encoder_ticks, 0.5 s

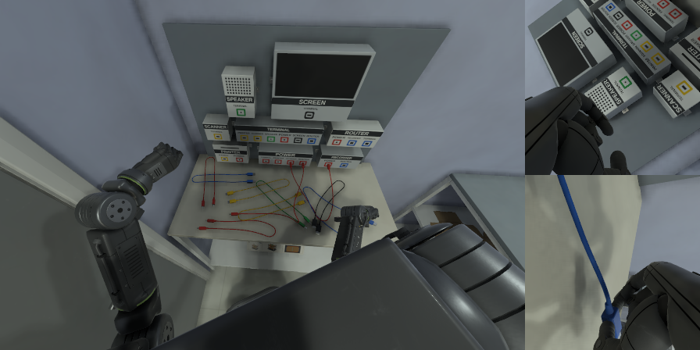R joints -4 -5 50 90 -44 -48 6, 236 -567 875, -49 -41 -77, 63 -77 0, 4, tips 15 28 91, 15 51 92, 5 38 53, -8 35 47, -18 34 43. L joints 11 2 -6 129 33 -61 -102, 543 97 1254, 98 6 -17, -6 100 0, 10, tips 14 -23 90, 14 -56 91, 6 -36 62, -8 -33 55, -18 -33 50. Torso joints 931. Base. Head -22 52. Camera 124 -28 1594, 57 -23 -79, -37 -93 0
2003,1993,2617,3067,1550,1502,2121,4,15,28,91,15,51,92,5,38,53,-8,35,47,-18,34,43,2172,2071,1974,3520,2419,1348,890,10,14,-23,90,14,-56,91,6,-36,62,-8,-33,55,-18,-33,50,931,0,0,2048,1802,2640

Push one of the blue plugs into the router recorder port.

1823,2195,2425,3204,1898,1491,1948,0,18,52,73,21,27,72,5,38,52,-9,36,46,-18,35,42,2172,2071,1975,3518,2420,1349,889,10,14,-23,90,14,-56,91,6,-36,62,-8,-33,55,-17,-33,49,931,0,0,2048,1802,2640
